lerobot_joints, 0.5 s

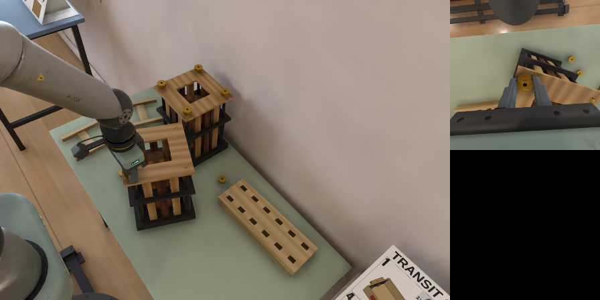R joints 7 9 19 137 -5 35 15, 363 59 276, 0 0 -100, -1 100 0, 27. Torso joints 593. Base. Camera 214 -436 985, 42 46 -78, 78 -62 6
{"j1.pos": 7.4, "j2.pos": 8.7, "j3.pos": 18.8, "j4.pos": 137.0, "j5.pos": -4.9, "j6.pos": 35.0, "j7.pos": 14.8, "grip.pos": 24, "t1.pos": 592.9, "forward.pos": 0.0, "left.pos": 0.0, "turn_left.pos": 0.0}

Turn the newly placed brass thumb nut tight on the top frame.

{"j1.pos": 5.2, "j2.pos": 8.4, "j3.pos": 16.5, "j4.pos": 137.2, "j5.pos": -4.1, "j6.pos": 34.8, "j7.pos": 30.3, "grip.pos": 16, "t1.pos": 592.9, "forward.pos": 0.0, "left.pos": 0.1, "turn_left.pos": 0.0}
